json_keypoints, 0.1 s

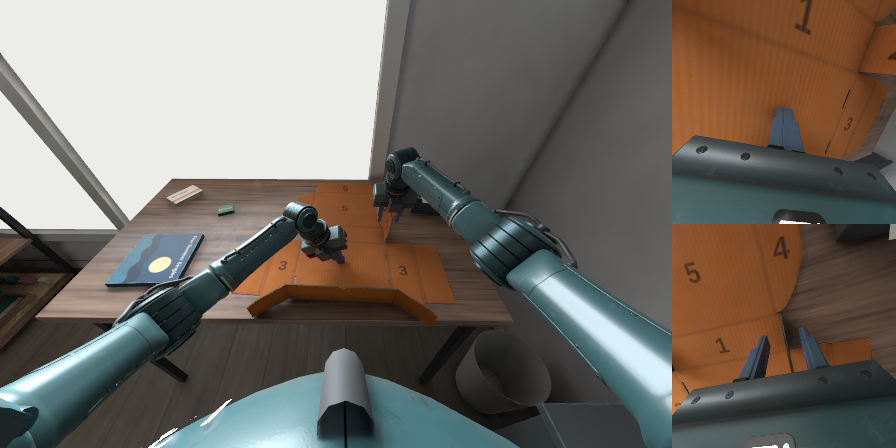R 668 -141 75, 20 0 -98, -2 -100 0, 42. L 548 2 16, 16 -44 -89, -4 -90 43, 0. Base. Camera 111 3 545, 74 2 -67, 3 -100 0
{"right": {"points": [643.0, -140.8, 192.8, 668.2, -110.5, 75.4, 666.8, -172.2, 75.4]}, "left": {"points": [529.1, 54.7, 122.4, 547.9, -6.6, 20.5, 548.8, 11.4, 11.8]}, "base": [0.0, 0.0, 0.000]}

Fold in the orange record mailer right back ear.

{"right": {"points": [644.0, -141.0, 191.6, 669.0, -114.1, 74.1, 667.7, -168.8, 74.1]}, "left": {"points": [526.2, 52.1, 107.5, 542.2, -8.0, 4.5, 543.0, 10.2, -4.1]}}
